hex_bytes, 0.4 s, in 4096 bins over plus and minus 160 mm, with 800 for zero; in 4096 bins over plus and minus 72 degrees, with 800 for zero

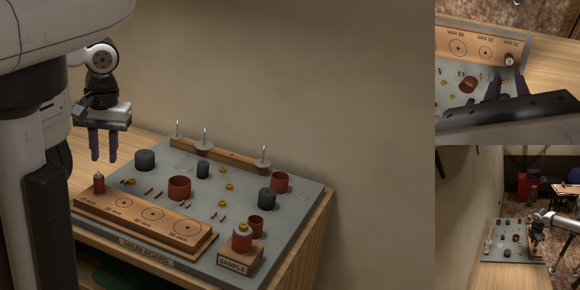R -208 516 917, 0 100 0, -100 0 9, 28. Base. Camera 1455, 3 46 89, 100 -7 0

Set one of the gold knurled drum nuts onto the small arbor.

71478082B803802636BF1800800800
